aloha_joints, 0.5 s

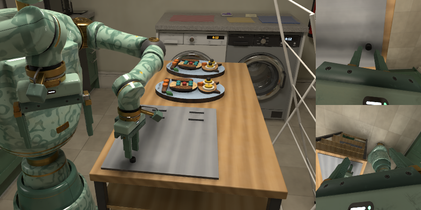R joints 128 52 -103 99 -112 121 -135, 481 -284 267, 1 0 -100, -65 -76 0, 110. L joints 91 10 -93 90 115 -102 116, 461 -11 48, 0 -1 -100, 8 -100 1, 34. Torso joints 305. Base. Camera 912 -631 594, -44 77 -45, 87 49 -2
[1.593, 0.181, -1.626, 1.566, 2.009, -1.785, 2.032, 0.31, 2.239, 0.904, -1.791, 1.720, -1.959, 2.117, -2.361, 1.00, 0.305, 0.000, 0.000, 0.000]

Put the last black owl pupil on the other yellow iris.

[1.534, 0.174, -1.624, 1.543, 1.940, -1.775, 2.017, 0.00, 2.240, 0.904, -1.791, 1.720, -1.959, 2.118, -2.363, 1.00, 0.304, 0.000, 0.000, 0.000]
